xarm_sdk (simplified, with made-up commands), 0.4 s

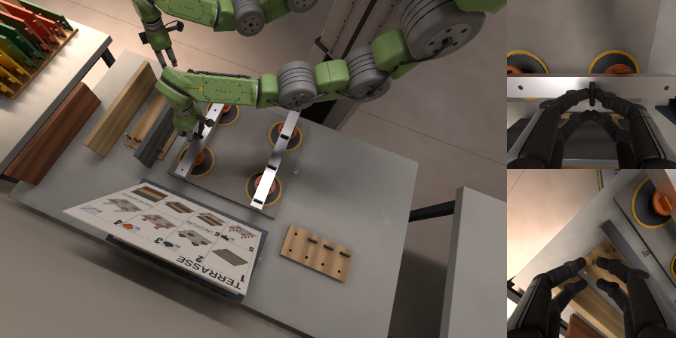R 447 -387 979, 0 -1 -100, 18 98 -1, 13, tips 19 -15 146, 18 15 146, -18 15 146, -18 -15 146. L 521 -110 939, -1 -1 -100, 88 47 -2, 2, tips 19 10 145, 18 -8 146, -18 -5 145, -18 4 145. Base. Camera 634 304 1691, -25 -23 -94, -79 61 6
right.set_servo_cartesian([447.0, -387.0, 978.7, -179.5, 0.1, 169.8])
right.set_gripper_position(90)
right.move_thumb(18.6, -14.8, 146.4)
right.move_index(18.4, 14.6, 146.5)
right.move_middle(-18.4, 14.7, 146.4)
right.move_ring(-18.4, -14.9, 146.3)
left.set_servo_cartesian([521.5, -109.8, 938.7, -179.0, 0.4, 118.2])
left.set_gripper_position(12)
left.move_thumb(19.0, 9.5, 145.4)
left.move_index(18.4, -8.2, 145.9)
left.move_middle(-18.4, -5.4, 144.9)
left.move_ring(-18.4, 4.0, 145.3)
base.move(0.0, 0.0, 0.0)

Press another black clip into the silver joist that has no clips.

right.set_servo_cartesian([447.1, -387.2, 978.6, -179.5, 0.1, 169.8])
right.set_gripper_position(92)
right.move_thumb(18.6, -15.6, 146.3)
right.move_index(18.4, 14.7, 146.5)
right.move_middle(-18.4, 14.9, 146.4)
right.move_ring(-18.4, -14.9, 146.2)
left.set_servo_cartesian([521.4, -110.1, 931.8, -179.0, 0.3, 118.2])
left.set_gripper_position(0)
left.move_thumb(18.8, -14.8, 131.1)
left.move_index(18.4, 26.8, 122.3)
left.move_middle(-18.4, 27.2, 121.9)
left.move_ring(-18.4, -29.5, 120.8)
base.move(0.1, -0.2, 0.0)
